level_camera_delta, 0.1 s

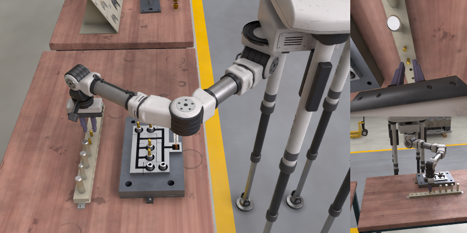R -303 983 954, 0 100 0, -100 0 -2, 22. Base. Camera 1895, -1 70 72, 100 1 0

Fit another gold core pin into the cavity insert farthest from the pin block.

R500517500500500500500
